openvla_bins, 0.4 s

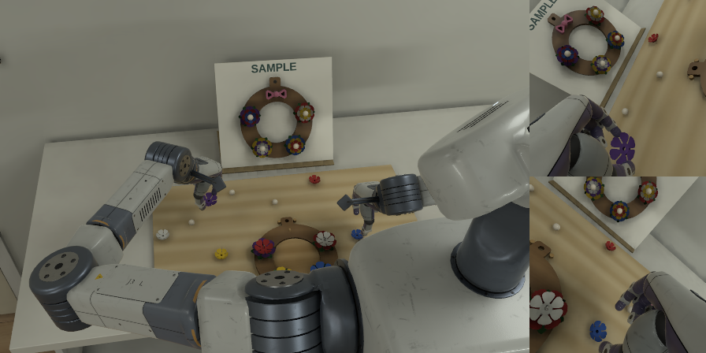R 217 99 1229, -3 70 71, -18 -71 69, 28, tips 15 17 124, 15 77 125, 6 43 74, -10 40 66, -22 39 59. L -128 49 1240, -4 70 72, -48 62 -63, 20, tips 15 -22 124, 15 -71 125, 6 -43 71, -10 -40 63, -21 -40 57. Base. Camera 1006, 3 -70 -71

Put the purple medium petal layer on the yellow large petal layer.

128 128 128 128 128 128 74 128 128 128 128 128 128 128 128 128 128 128 128 128 128 128 181 167 90 127 148 148 15 128 128 128 128 128 128 128 128 128 128 128 128 128 128 128 128 128 128
